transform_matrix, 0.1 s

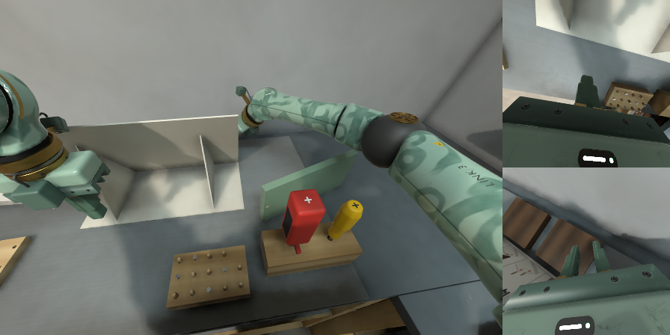R 757 -32 73, 50 45 -74, 66 -75 0, 26. L 424 240 156, 1 -1 -100, 0 -100 1, 0. Base. Head -9 45. Camera 205 -12 445, 70 -11 -71, -16 -99 0
right matrix: 0.557 0.660 0.504 0.757 0.486 -0.751 0.447 -0.032 0.674 -0.004 -0.739 0.073; gripper: 0.026
left matrix: 1.000 -0.003 0.007 0.424 -0.003 -1.000 -0.011 0.240 0.008 0.011 -1.000 0.156; gripper: 0.000
base: 0.000 0.000 0.000
head: -0.156 0.785

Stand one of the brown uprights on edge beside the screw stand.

right matrix: 0.558 0.660 0.503 0.757 0.488 -0.751 0.445 -0.029 0.671 -0.003 -0.741 0.073
left matrix: 1.000 -0.004 0.008 0.424 -0.004 -1.000 -0.011 0.240 0.008 0.011 -1.000 0.156
